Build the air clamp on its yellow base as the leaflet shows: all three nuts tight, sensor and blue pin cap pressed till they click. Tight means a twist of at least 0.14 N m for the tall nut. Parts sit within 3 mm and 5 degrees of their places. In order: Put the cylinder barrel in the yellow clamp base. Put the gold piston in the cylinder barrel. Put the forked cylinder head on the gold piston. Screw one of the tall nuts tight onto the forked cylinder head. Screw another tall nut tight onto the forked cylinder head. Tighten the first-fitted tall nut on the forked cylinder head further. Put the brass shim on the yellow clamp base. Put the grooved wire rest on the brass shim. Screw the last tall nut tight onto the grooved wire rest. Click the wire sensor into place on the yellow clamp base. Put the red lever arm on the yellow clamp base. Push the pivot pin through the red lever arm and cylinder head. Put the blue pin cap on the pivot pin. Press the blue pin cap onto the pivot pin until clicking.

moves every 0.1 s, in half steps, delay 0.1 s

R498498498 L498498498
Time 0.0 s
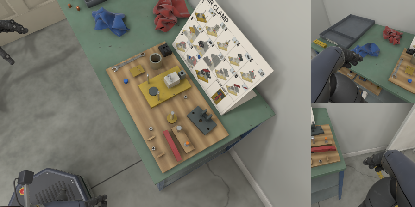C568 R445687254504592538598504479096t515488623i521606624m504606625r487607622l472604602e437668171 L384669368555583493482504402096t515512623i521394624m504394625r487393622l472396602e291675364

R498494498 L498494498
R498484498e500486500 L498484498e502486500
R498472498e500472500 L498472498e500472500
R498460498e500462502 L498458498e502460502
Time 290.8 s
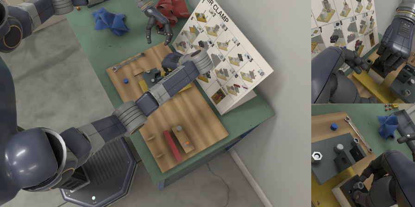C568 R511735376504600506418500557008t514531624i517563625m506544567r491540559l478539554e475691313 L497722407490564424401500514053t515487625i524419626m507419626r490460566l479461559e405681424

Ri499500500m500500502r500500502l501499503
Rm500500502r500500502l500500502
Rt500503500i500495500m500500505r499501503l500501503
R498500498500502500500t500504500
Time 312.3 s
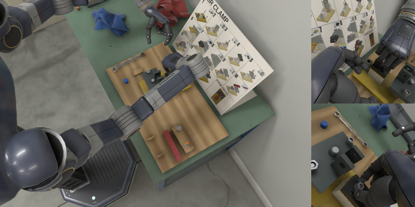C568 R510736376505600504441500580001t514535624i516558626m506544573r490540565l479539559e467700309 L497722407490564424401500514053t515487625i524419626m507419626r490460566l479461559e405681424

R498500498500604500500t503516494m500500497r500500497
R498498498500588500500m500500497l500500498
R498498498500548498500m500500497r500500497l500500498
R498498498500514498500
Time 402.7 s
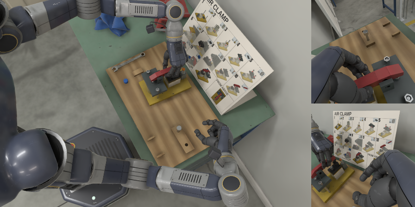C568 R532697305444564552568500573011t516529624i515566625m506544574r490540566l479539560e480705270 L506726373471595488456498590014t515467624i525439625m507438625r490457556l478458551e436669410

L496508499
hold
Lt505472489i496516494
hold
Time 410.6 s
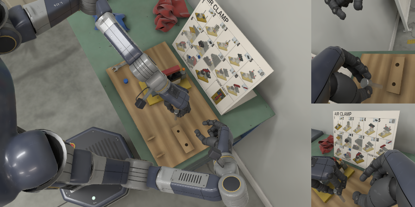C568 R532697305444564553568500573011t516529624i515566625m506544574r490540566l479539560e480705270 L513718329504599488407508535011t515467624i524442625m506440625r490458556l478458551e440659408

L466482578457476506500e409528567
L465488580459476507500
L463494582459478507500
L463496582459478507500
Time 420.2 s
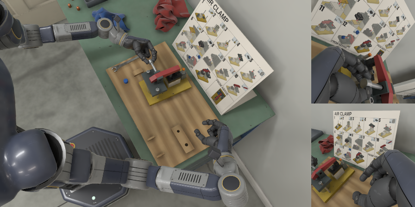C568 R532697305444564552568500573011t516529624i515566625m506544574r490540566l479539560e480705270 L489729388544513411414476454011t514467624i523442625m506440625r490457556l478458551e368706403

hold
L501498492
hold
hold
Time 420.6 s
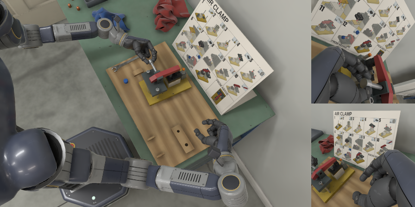C568 R532697306444564552568500573011t516529624i515566625m506544574r490540566l479539560e480705270 L489729388544513411414476454011t514467624i523442625m506440625r490457556l478458551e368706403

L496498499
L493498505
hold
hold
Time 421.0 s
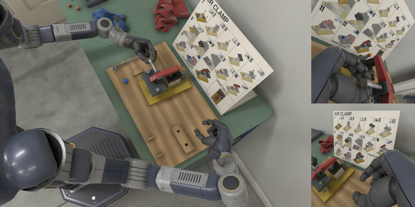C568 R532697305444564552568500573011t516529624i515566625m506544574r490540566l479539560e480705270 L488729389543513411414476455011t514467624i523442625m506440625r490457556l478458551e368706403

hold
R485510508500500498500e485512494
R470522516499500496500e467524488
R452534526497500490500e447534485
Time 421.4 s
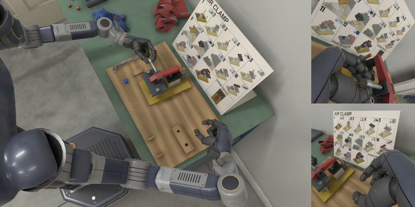C568 R531698306444564552568499573011t516529624i515566625m506544574r490540566l479539560e478706270 L488729389543513411414476455011t514467624i523442625m506440625r490457556l478458551e368706403

R439544536494498483500e430540493 L496498499
R430550541493496477500
R430550543491496473500
R430552543490496470500
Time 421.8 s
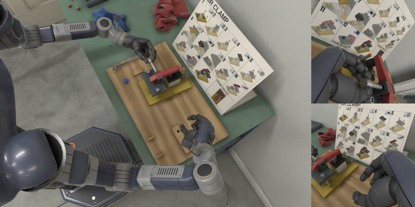C568 R519708313452573549567494574011t516529624i515566625m506544574r490540566l479539560e463714269 L488729389543513411414476455011t514467624i523442625m506440625r490457556l478458551e368706403

R430552543490496468500
R430550541490496466500
R430550541490496466500
R430552541488496466500
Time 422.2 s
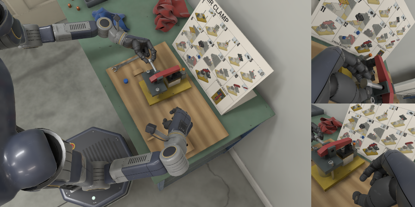C568 R505720323470586541562485577011t516529624i515566625m506544574r490540566l479539560e441720270 L488729389543513411414476455011t514467624i523442625m506440625r490457556l478458551e368706403

R430552541488496468500
R430554541490496468500
R430554541492496471500
R430552539493496475500
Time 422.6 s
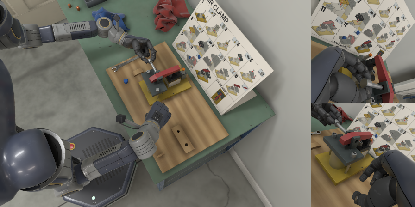C568 R490733333491594532555478581011t516529624i515566625m506544574r490540566l479539560e417718266 L488729389543513411414476455011t514467624i523442625m506440625r490457556l478458551e368706403

R437548538494496481500
R452538530497498490500
R467526518499500494500
R483514508
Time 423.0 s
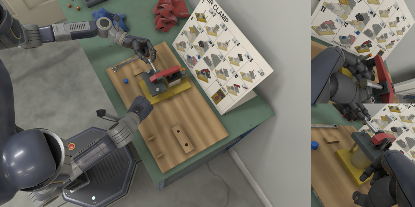C568 R478743341504596527549474583011t516529624i515566625m506544574r490540566l479539560e404713259 L488729389543513411414476455011t514467624i523442625m506440625r490457556l478458551e368706403

hold
hold
hold
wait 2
R501500496
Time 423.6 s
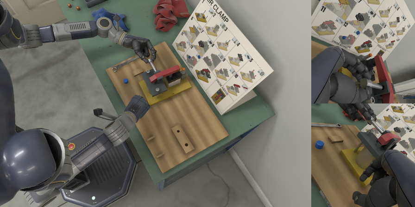C568 R476745342506596527549474583011t516529624i515566625m506544574r490540566l479539560e402713258 L488729389543513411414476455011t514467624i523442625m506440625r490457556l478458551e368706403

R501500494
R501500496
hold
hold
hold
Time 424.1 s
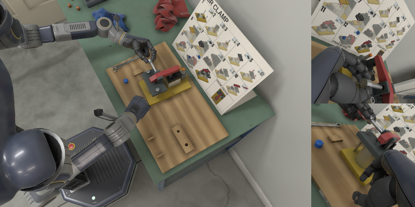C568 R476745342505596527549474583011t516529624i515566625m506544574r490540566l479539560e403713258 L488729389543513411414476455011t514467624i523442625m506440625r490457556l478458551e368706403

L500498498
L501498496498502500500
hold
L500500498
L500498498
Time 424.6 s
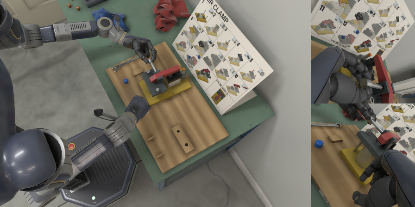C568 R476745342505596527549474583011t516529624i515566625m506544574r490540566l479539560e403713258 L488729389543512410414475456011t514467624i523442625m506440625r490457556l478458551e369706403

hold
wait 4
L501500496
hold
hold
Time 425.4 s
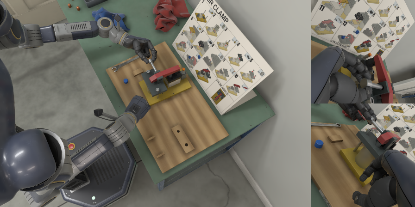C568 R476745342505596527549474583011t516529624i515566625m506544574r490540566l479539560e403713258 L489729389543512410414475456011t514467624i523442625m506440625r490457556l478458551e369706403

hold
L499496496
hold
L498496498
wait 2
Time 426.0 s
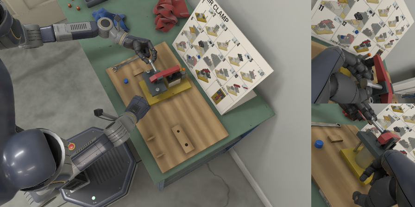C568 R476745342505596527549474583011t516529624i515566625m506544574r490540566l479539560e403713258 L489728389543512410414475456011t514467624i523442625m506440625r490457556l478458551e369706403

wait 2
L499500496
hold
L499500496
L499500496
hold
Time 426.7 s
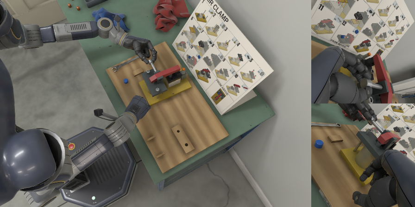C568 R476745342505596527549474583011t516529624i515566625m506544574r490540566l479539560e403713258 L489729388543512410414475456011t514467624i523442625m506440625r490457556l478458551e369707403

L501498496
hold
L501498494
L501498494
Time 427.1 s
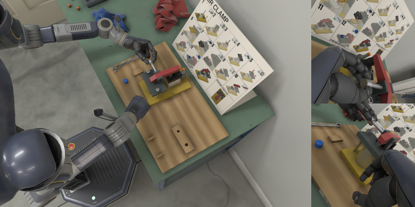C568 R476745342505596527549474583011t516529624i515566625m506544574r490540566l479539560e403713258 L489729388543512410414475456011t514467624i523442625m506440625r490457556l478458551e369707403

hold
hold
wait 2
L501498492
L504498488498502500500
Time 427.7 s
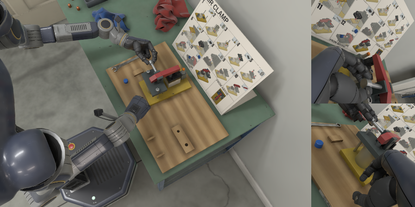C568 R476745342505596527549474583011t516529624i515566625m506544574r490540566l479539560e403713258 L489729387543512410414475456011t514467624i523442625m506440625r490457556l478458551e369707403

L506498487
L506500489
L501500492500500498500
hold
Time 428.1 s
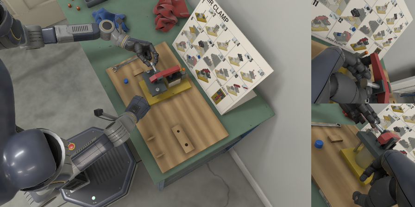C568 R476745342505596527549474583011t516529624i515566625m506544574r490540566l479539560e403713258 L490729385542511410413475457011t514467624i523442625m506440625r490457556l478458551e371707402

hold
hold
hold
hold
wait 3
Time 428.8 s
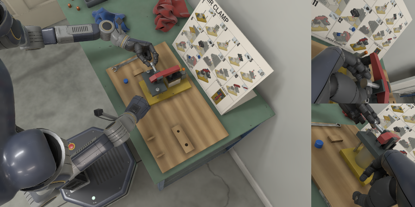C568 R476745342505596527549474583011t516529624i515566625m506544574r490540566l479539560e403713258 L490729385542511410413475457011t514467624i523442625m506440625r490457556l478458551e370707402

hold
L504498488
L509498479
L509498475e506500501
L509498479498498500500e504500503
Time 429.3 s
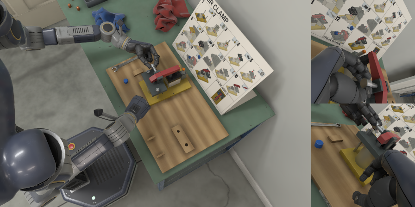C568 R476745342505596527549474583011t516529624i515566625m506544574r490540566l479539560e403713258 L491729382542511410413475457011t514467624i523442625m506440625r490457556l478458551e371708402

L504498486e502502500
L501498494500500500500e502502498
Le502500500
L498500500
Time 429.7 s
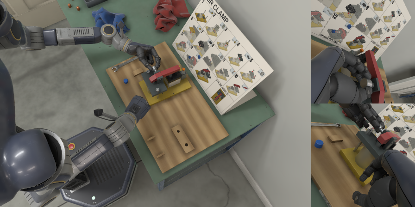C568 R476745342505596527549474583011t516529624i515566625m506544574r490540566l479539560e403713258 L492729380542510410413475457011t514467624i523442625m506440625r490457556l478458551e372708402

L498500498
L501498492
L504498486
L506500483498500500500
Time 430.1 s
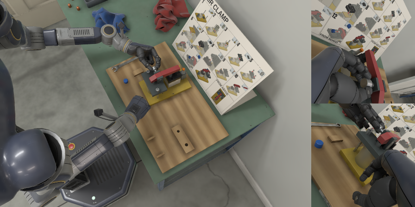C568 R476745342505596527549474583011t516529624i515566625m506544574r490540566l479539560e403713258 L493729380542510410413475457011t514467624i523442625m506440625r490457556l478458551e372708402

L506500485
hold
L499500496500500498500
L498500498
